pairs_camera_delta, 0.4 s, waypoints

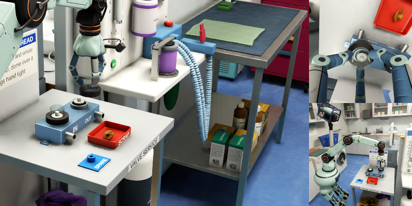R -191 -63 1526, -5 91 41, -60 30 -74, 35, tips 0 -25 146, 23 13 146, -22 12 146. Camera 1603, 6 -91 -41

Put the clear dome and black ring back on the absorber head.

position x=-33 y=+19 z=+9 rotation rx=-0.3 ry=-2.6 rz=-0.9 grip=-15 thumb thumb_x=+0 thumb_y=+12 thumb_z=-5 index index_x=-17 index_y=-10 index_z=-8 middle middle_x=+17 middle_y=-9 middle_z=-8
